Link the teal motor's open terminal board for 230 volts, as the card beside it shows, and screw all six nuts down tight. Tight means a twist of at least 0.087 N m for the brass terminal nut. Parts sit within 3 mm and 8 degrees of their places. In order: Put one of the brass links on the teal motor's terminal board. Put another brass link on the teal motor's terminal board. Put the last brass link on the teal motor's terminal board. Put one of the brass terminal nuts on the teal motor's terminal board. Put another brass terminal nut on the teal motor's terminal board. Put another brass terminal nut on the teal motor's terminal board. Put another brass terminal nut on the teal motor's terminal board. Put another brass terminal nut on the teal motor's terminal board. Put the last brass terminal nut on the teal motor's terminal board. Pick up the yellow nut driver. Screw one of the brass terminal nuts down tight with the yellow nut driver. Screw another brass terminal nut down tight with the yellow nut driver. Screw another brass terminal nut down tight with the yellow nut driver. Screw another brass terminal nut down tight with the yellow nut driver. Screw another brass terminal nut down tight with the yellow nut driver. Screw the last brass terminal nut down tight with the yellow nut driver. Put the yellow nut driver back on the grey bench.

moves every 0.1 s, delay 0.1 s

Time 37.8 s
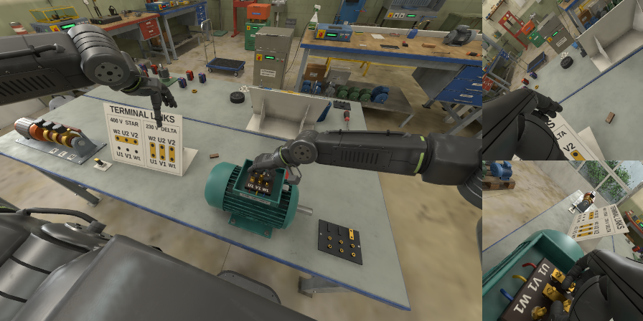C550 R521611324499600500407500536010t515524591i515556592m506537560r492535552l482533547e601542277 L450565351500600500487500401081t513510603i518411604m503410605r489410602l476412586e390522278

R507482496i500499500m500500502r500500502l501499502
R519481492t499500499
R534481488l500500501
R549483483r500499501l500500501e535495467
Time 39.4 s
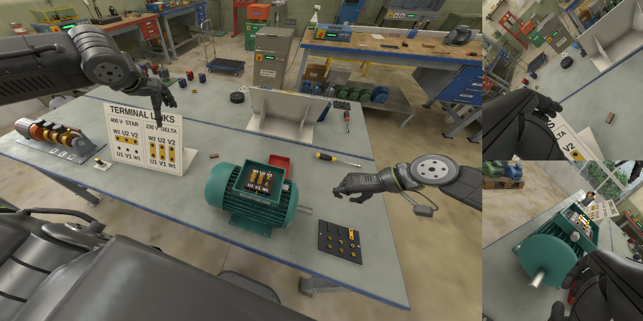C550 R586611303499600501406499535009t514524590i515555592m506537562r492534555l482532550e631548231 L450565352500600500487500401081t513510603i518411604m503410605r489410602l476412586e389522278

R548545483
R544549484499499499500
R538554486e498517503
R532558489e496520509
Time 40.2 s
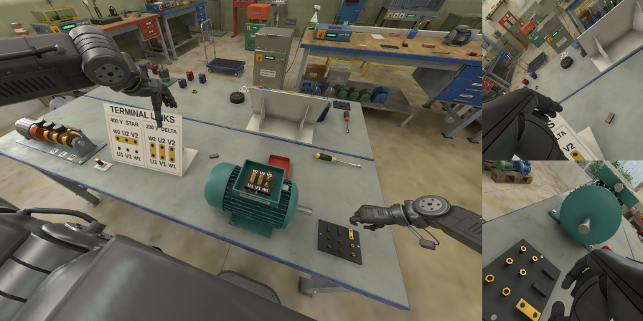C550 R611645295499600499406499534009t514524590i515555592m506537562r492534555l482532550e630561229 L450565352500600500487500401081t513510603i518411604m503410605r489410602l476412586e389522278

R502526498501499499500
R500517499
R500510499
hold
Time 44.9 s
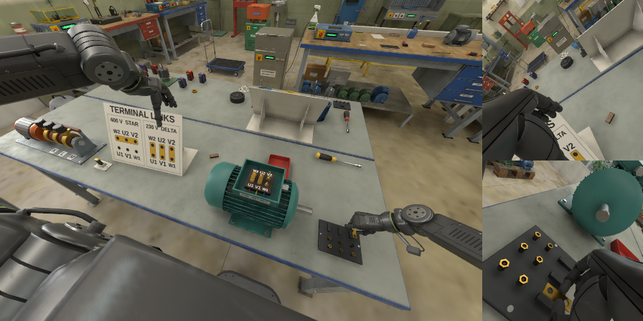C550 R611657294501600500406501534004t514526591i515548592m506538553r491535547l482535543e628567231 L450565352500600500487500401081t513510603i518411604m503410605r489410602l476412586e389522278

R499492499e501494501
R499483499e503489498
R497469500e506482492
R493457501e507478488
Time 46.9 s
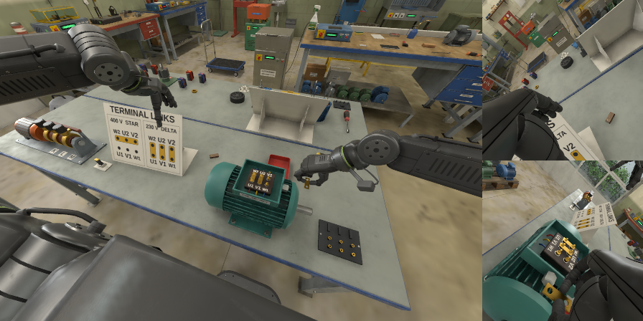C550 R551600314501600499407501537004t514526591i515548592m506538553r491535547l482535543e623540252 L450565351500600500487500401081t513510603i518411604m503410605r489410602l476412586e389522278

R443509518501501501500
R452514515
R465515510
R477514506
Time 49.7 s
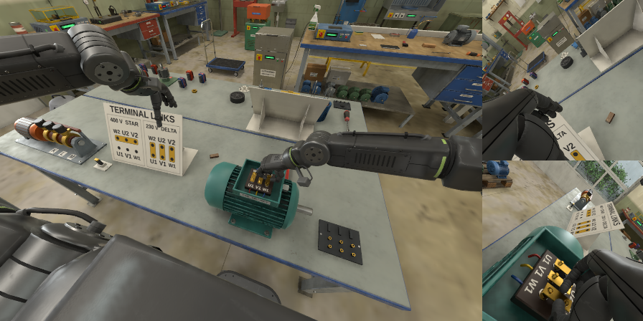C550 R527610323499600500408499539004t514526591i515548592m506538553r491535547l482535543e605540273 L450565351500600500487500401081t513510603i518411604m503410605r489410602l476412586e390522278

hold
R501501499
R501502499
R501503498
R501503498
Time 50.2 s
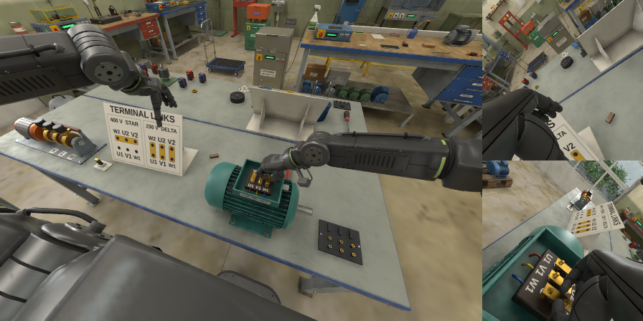C550 R527610323499600500408499539004t514526591i515548592m506538553r491535547l482535543e605540273 L450565351500600500487500401081t513510603i518411604m503410605r489410602l476412586e390522278

hold
hold
hold
Rt500506498i501495498r500501500
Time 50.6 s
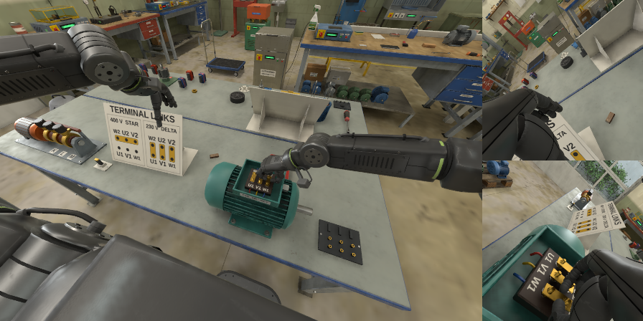C550 R527611322499600500408499539004t514526591i515549592m506538553r491535547l482535543e605541273 L450565351500600500487500401081t513510603i518411604m503410605r489410602l476412586e390522278

Rt500502499i500498499r500501500
Rt500499500i500501500r500499500
Rt500498500i500501500r500499500
Rt500497500i500502500
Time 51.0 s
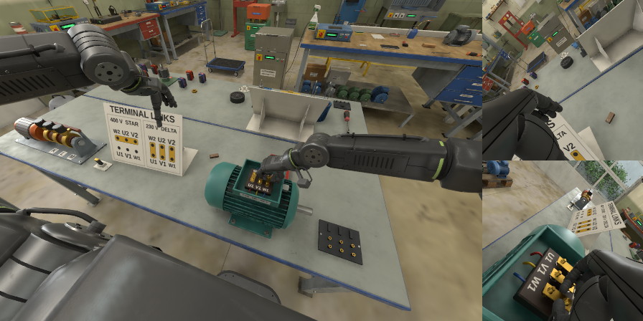C550 R527611322499600500408499539004t514527591i515549592m506538553r491536547l482535543e605541273 L450565351500600500487500401081t513510603i518411604m503410605r489410602l476412586e390522278

Rt500496500i499506500m500500501r500500501l500500501
R500500499t500498500m500499505r500498502l500499503
Rt501500500m500500505r500499505
R500499499m500500505
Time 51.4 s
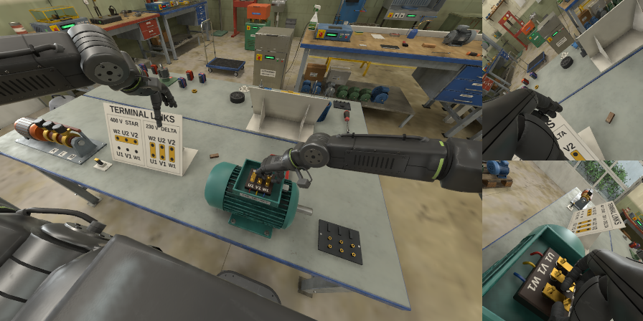C550 R527611322499600500408499539010t514523590i515553592m506537555r491534548l481535544e605541273 L450565351500600500487500401081t513510603i518411604m503410605r489410602l476412586e390522278

R500497499t500501500m500500503l500500501
R500494499l500500501
R500487498i500502500r500500501
R500482498m500500501r500500502l501500501
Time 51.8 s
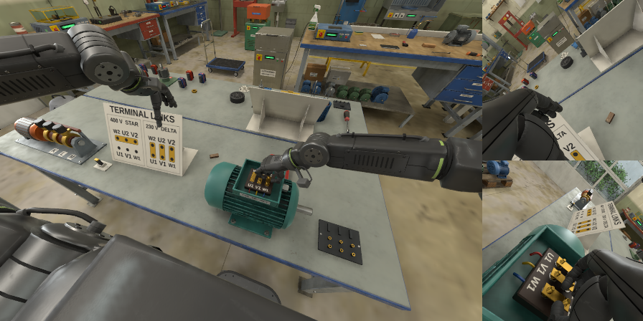C550 R527611323499600500408499539009t514524590i515554592m506537560r491534552l481534546e605541273 L450565351500600500487500401081t513510603i518411604m503410605r489410602l476412586e390522278

R501484498m500500502l501500501
Rr500500502l500500501
Ri500499500l500500501
Rl500500501
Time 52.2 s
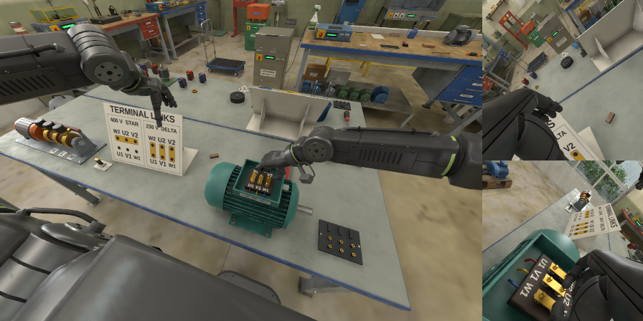C550 R527606322499600500408499539009t514524590i515555591m506537561r491534554l482534548e606539272 L450565351500600500487500401081t513510603i518411604m503410605r489410602l476412586e390522278

hold
hold
Rt500498504i499504505
Rt501489511i498514512
Rt500476514i498526513
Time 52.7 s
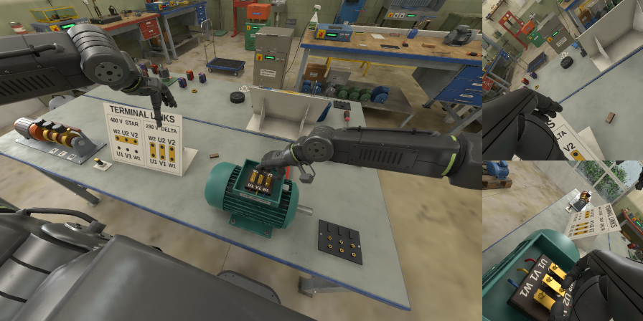C550 R527606322499600500408499539011t514523593i514557595m506537562r491534555l482534549e606539272 L450565351500600500487500401081t513510603i518411604m503410605r489410602l476412586e390522278

Rt501471509i500526507
Rt499477502i501519500
Rt498488498
Rt498495499i500504499
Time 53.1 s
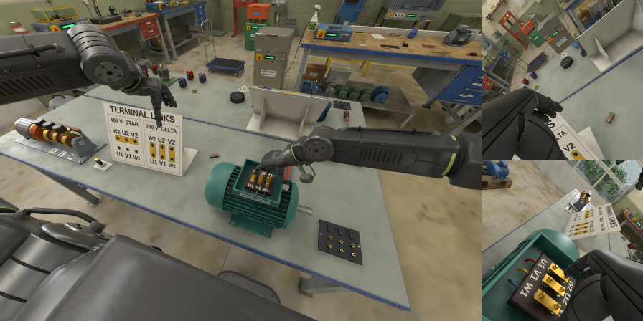C550 R527606322499600500408499539056t514493604i513586604m506537562r491534555l482534549e606539272 L450565351500600500487500401081t513510603i518411604m503410605r489410602l476412586e390522278

hold
hold
R507495495500503500500t500509501i500490501l501499501
R515490491500506500500t500515501i500488501
R529485484500511500500t500514501i500489501
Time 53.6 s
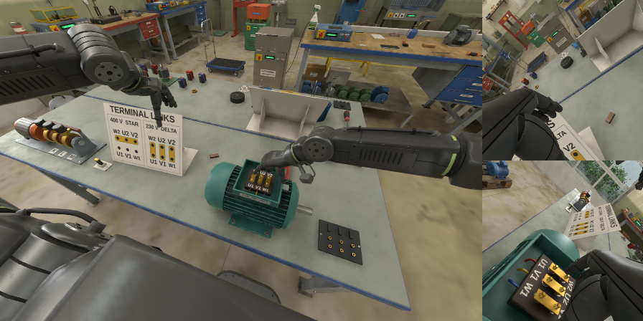C550 R528606322499600500408499539057t513492604i513586605m506537562r491534555l482534549e606538272 L450565351500600500487500401081t513510603i518411604m503410605r489410602l476412586e390522278

R542484477500514500500t500511500i500490500e530481463
R553487472500516500500t500512500i500487500e536485452
R559493468500516500500t500513500i500488500e536490445
R561501467499516500500t500511500i500488500
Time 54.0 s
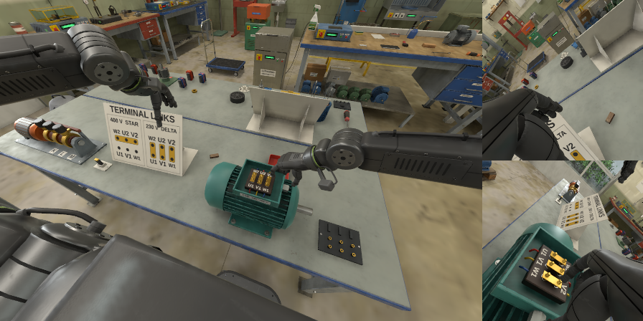C550 R538601317499600501414499550035t513507605i513573605m506537562r491534555l482533550e616533260 L450565351500600500487500401081t513510603i518411604m503410605r489410602l476412586e390522278

R562509467499516499500t500508500i500488500
R560518468499516499500t500508500i500495500
R558525469499516499500t500503500i500495500e524530438
R555533470499516500500t500504500m499500501
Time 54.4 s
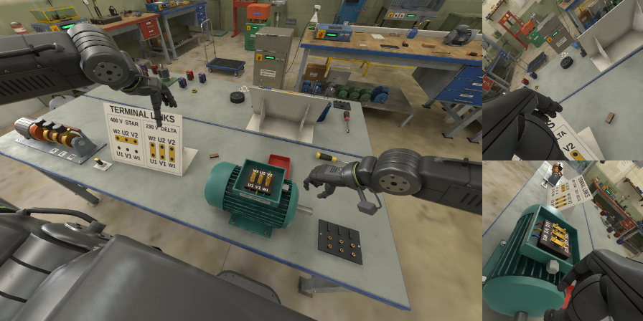C550 R558602307499600501425499566015t513519605i513558605m506537562r491534555l482533550e627534239 L450565351500600500487500401081t513510603i518411604m503410605r489410602l476412586e389522278

R552539471499517500500t500503499i500495499m499500500
R547546474500517499500t500502500i500499500m500500501
R542552477500516499500
R535558481500516499500e500525477
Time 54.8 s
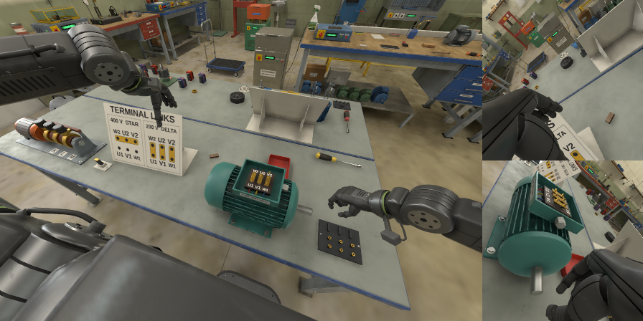C550 R578615296499600501441499581008t513525604i513553605m505537562r491534555l482533550e632545220 L450565352500600500487500401081t513510603i518411604m503410605r489410602l476412586e389522278

R528561484499516499500e499527488
R520561488499516499500
R513556492500516499500
R507545495501516500500
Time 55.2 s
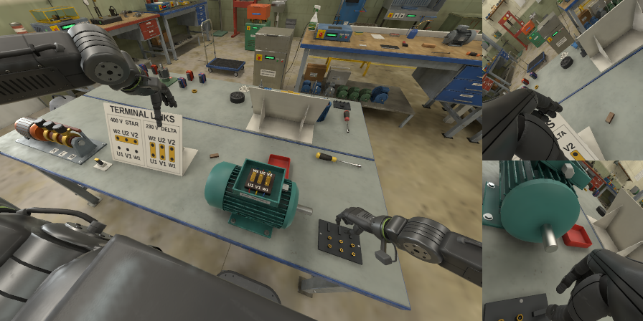C550 R588633291500600500456500590008t513524605i513554605m506537563r491534555l482533550e632554215 L450565352500600500487500401081t513510603i518411604m503410605r489410602l476412586e389522278

R503533497501516500500
R501522499501515500500
R500514500501512500500
R500507500
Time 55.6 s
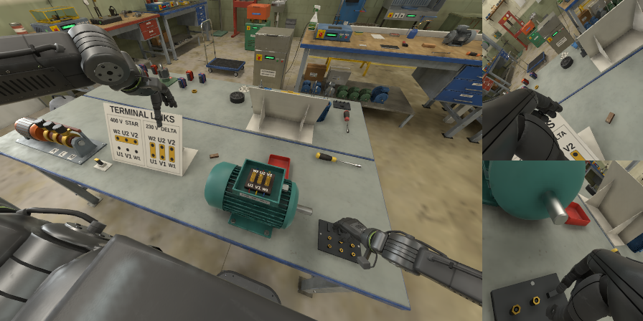C550 R591649289499600500473500596008t513524605i513554605m506537563r491534555l482533550e631562216 L450565352500600500487500401081t513510603i518411604m503410605r489410602l476412586e389522278

R500503499500504499500
hold
hold
hold
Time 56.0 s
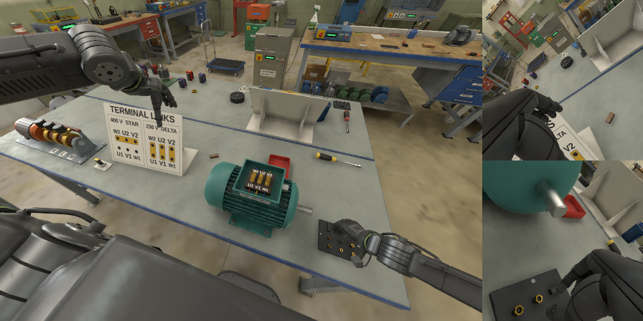C550 R591651289500600500482500598008t513524605i513554605m506537563r491534555l482533550e631564216 L450565352500600500487500401081t513510603i518411604m503410605r489410602l476412586e389522278

hold
hold
R499500500
R498500500
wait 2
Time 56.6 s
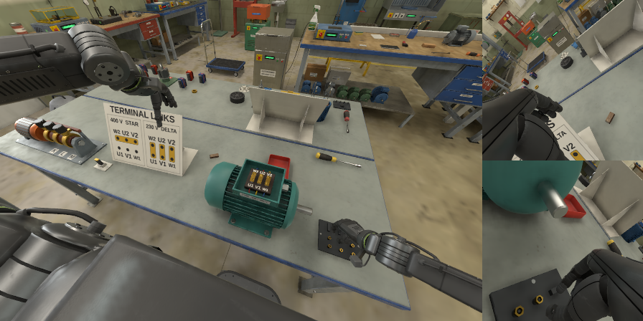C550 R591652290500600500482500598008t513524605i513554605m506537563r491534555l482533550e631565216 L450565352500600500487500401081t513510603i518411604m503410605r489410602l476412586e389522278

hold
R498502499
R497506499
R495512499
R495517499
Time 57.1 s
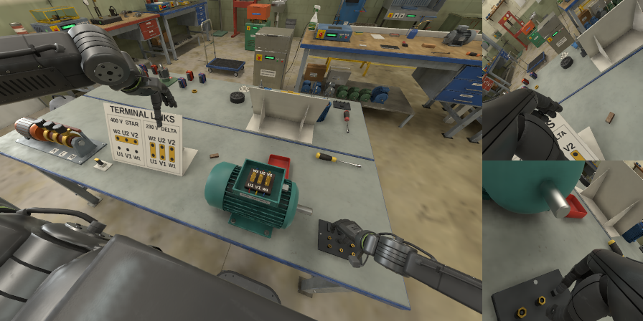C550 R590653290500600500482500598008t513524605i513554605m506537563r491534555l482533550e630565217 L450565352500600500487500401081t513510603i518411604m503410605r489410602l476412586e389522278

R495517499
R497514499
R498509499
R499505499501499500500
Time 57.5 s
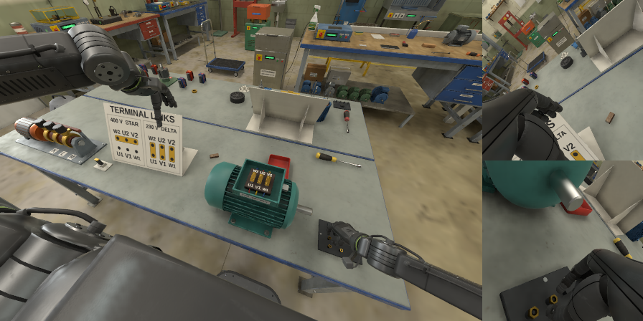C550 R589658290500600500482500598008t513524605i513554605m506537563r491534555l482533550e629569218 L450565352500600500487500401081t513510603i518411604m503410605r489410602l476412586e389522278

hold
hold
hold
Rt500504500i500497500
Rt500506500i500495500
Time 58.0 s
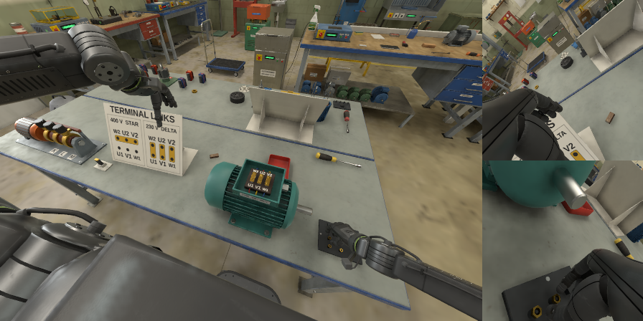C550 R589659290500600501481499598008t513524605i513554605m506537563r491534555l482533550e629570219 L450565352500600500487500401081t513510603i518411604m503410605r489410602l476412586e389522278

Ri500495500
Rt499506500i500495500
Rt500506500i501494500
Rt500504498i501496498m500500499
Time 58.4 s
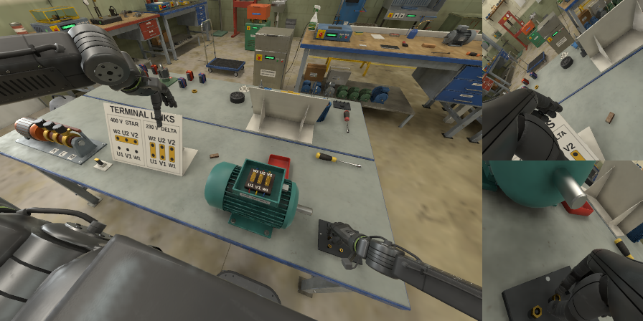C550 R589659290500600501481499598001t513530605i513550606m506537563r491534555l482533550e629570219 L450565352500600500487500401081t513510603i518411604m503410605r489410602l476412586e389522278

Rt501506497i501493497m500500497r500500498l500500498
hold
Rt501510498i501492498m500500497r500500497
Rm500500497l500500498
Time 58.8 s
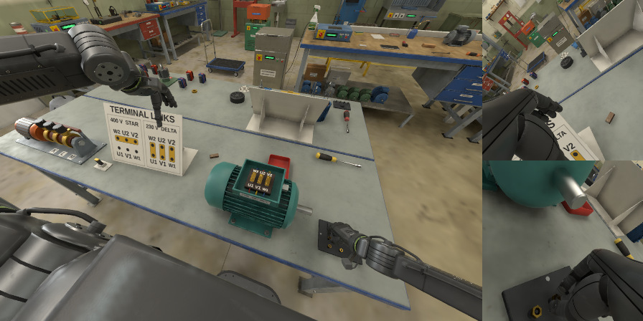C550 R589659290500600501481499598000t513530605i513549605m506537561r491534554l482533549e629570219 L450565352500600500487500401081t513510603i518411604m503410605r489410602l476412586e389522278

Rt501509498r500500498
hold
Rm500500498r500501498l500501499
R500498499
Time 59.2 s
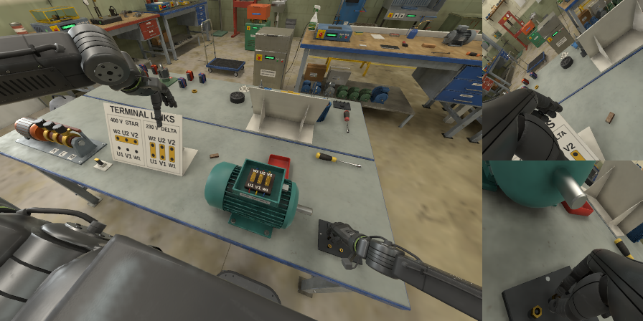C550 R589659290500600501481499598000t513531605i513549606m506537558r492534551l482533546e629570219 L450565352500600500487500401081t513510603i518411604m503410605r489410602l476412586e389522278

R500494499
R500487499
R500482499
R499485499
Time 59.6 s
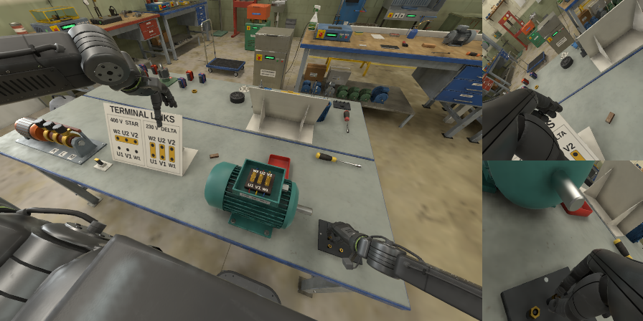C550 R589658290500600501481499598000t513531605i513549606m506537556r492534550l482534546e629569218 L450565352500600500487500401081t513510603i518411604m503410605r489410602l476412586e389522278

hold
hold
hold
R500493500
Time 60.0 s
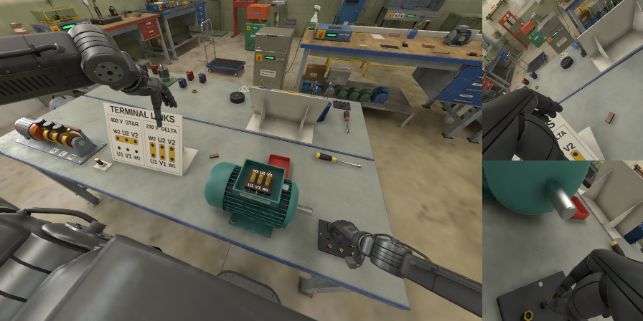C550 R589654290500600501481499598000t513531605i513549606m506537556r492534550l482534546e630567217 L450565352500600500487500401081t513510603i518411604m503410605r489410602l476412586e390522278

R500484500500499501500
R498470500500498501500
R495459501500497500500
R490448504500496500500e504476495
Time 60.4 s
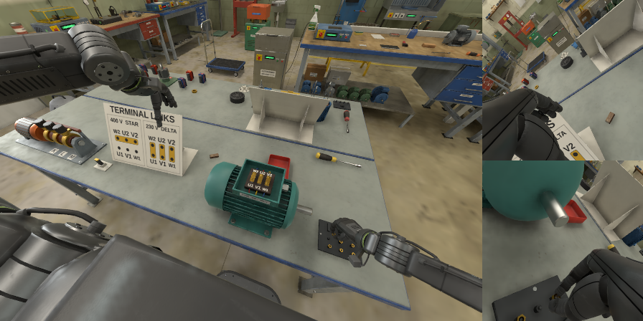C550 R588648290499600501480499598000t513531605i513549606m506537556r492534550l482534546e631564216 L450565352500600500487500401081t513510603i518411604m503410605r489410602l476412586e389522278

R484443507500496500500
R478441511500496500500
R473443514499496500500
R467446517499496500500
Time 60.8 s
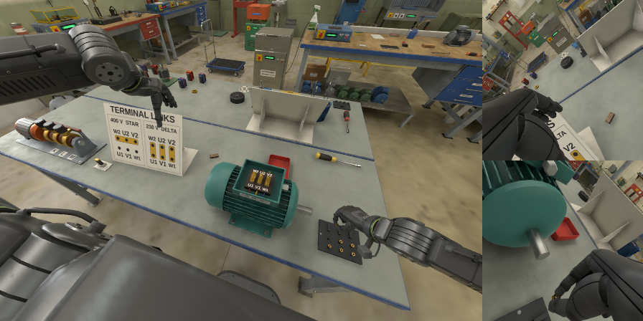C550 R584631292500600501476499597000t513531605i513549606m506537556r492534550l482534546e632557215 L450565352500600500487500401081t513510603i518411604m503410605r489410602l476412586e389522278

R462450520500496500500
R457455522500496500500
R454459523500497500500e493488552
R452464525500497500500e488486558
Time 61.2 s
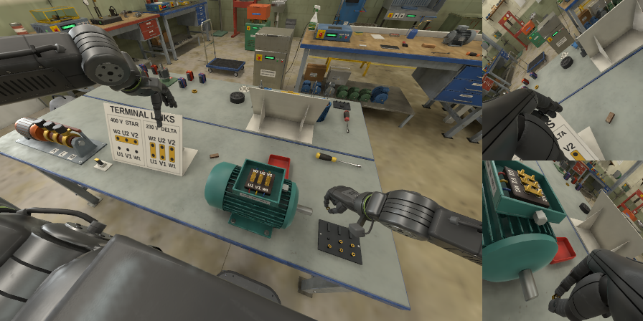C550 R572614299500600500472500596000t513531605i513549606m506537556r492534550l482534546e632554225 L450565352500600500487500401081t513510603i518411604m503410605r489410602l476412586e389522278

R450468526500497501500e482485561
R447473527500496501500
R445477528501496501500
R444483528501496500500
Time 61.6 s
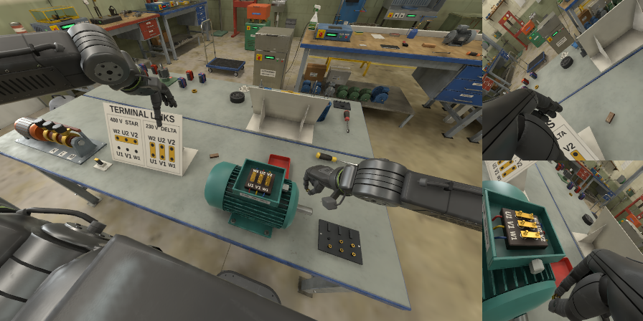C550 R555602308500600500468500595000t513531605i513549606m506537556r492534550l482534546e626549245 L450565352500600500487500401081t513510603i518411604m503410605r489410602l476412586e390521278

R443488529501496500500
R443495529e457499554
R444502529501497501500e454501549
R450509526501496501500
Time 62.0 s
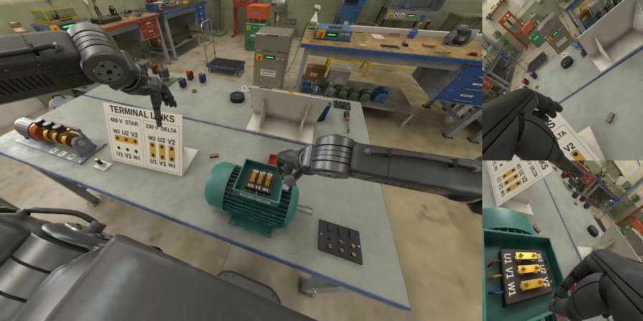C550 R536597318500600500464501593000t513531605i513549606m506537556r492534550l482534546e613547266 L450565351500600500487500401081t513510603i518411604m503410605r489410602l476412586e390521278

R458514521501496501500
R471516515501496500500
R481515510501497500500
R490512505501497500500
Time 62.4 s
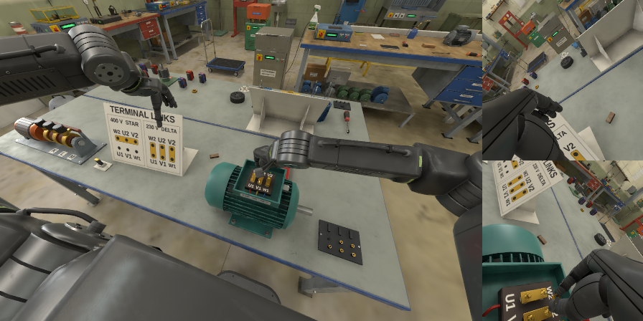C550 R519602327500600499459501591000t513531605i513549606m506537556r492534550l482534546e601550277 L450565351500600500487500401081t513510603i518411604m503410605r489410602l476412586e390522278

R494508503
R497504500501498501500
R500502500
hold
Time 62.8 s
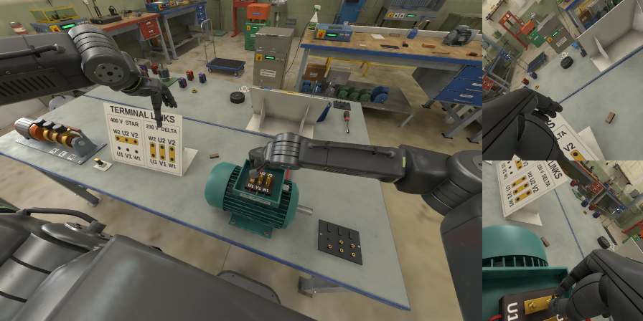C550 R517605329500600500457500590000t513531605i513549606m506537556r492534550l482534546e597552280 L450565351500600500487500401081t513510603i518411604m503410605r489410602l476412586e390522278

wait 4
R501499498
hold
hold
R501499498
hold
hold
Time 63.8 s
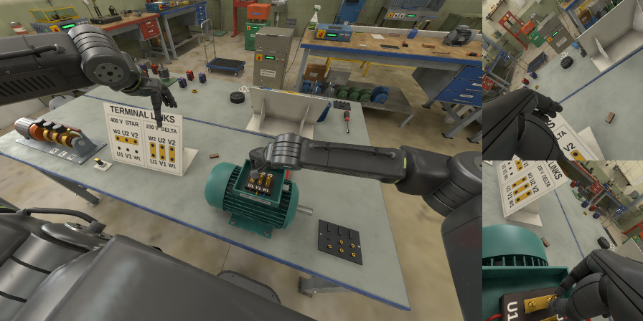C550 R517605329500600500457499590000t513531605i513549606m506537556r492534550l482534546e598552279 L450565351500600500487500401081t513510603i518411604m503410605r489410602l476412586e390522278

R501501498
R500503498
R500505498
R500504499
R501504499
